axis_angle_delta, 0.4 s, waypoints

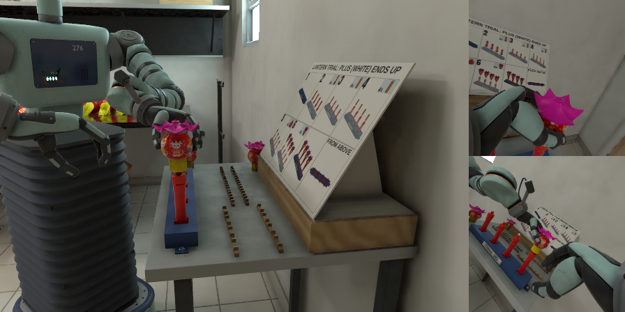R 622 -248 957, -2 45 -89, 47 79 39, 30, tips 13 18 105, 18 60 105, 4 61 105. L 659 -94 965, 66 -58 -48, -67 -75 0, 51, tips 13 -7 105, 18 -70 106, 3 -70 105. Base. Camera 1096 -492 1107, -58 76 -28, 79 61 0

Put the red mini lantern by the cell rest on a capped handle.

right gripper: 3.0; thumb: 0.0 -0.1 0.0; index: 0.0 -0.1 0.0; middle: 0.0 0.0 0.0
left position: 0.0 -0.1 -0.7; rotation: -0.59 -0.50 0.63 0.5; gripper: 3.6; thumb: 0.0 -1.0 0.0; index: 0.0 0.6 0.0; middle: 0.1 0.4 0.0
base: 0.0 0.0 0.0
